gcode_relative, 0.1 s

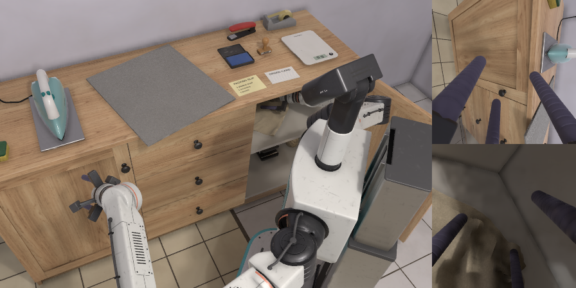R 389 -803 506, 92 -15 -38, 37 -7 93, 115. L 699 182 816, 72 -34 -61, 55 -26 79, 81. Camera 101 748 1855, 22 -63 -74, -94 -35 2

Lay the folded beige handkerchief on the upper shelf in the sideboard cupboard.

T1 G91 G1 X-12.7 Y1.2 Z1.1 A-0.2 B0.9 C-1.2 S114.9
T2 G91 G1 X0.0 Y-0.2 Z0.0
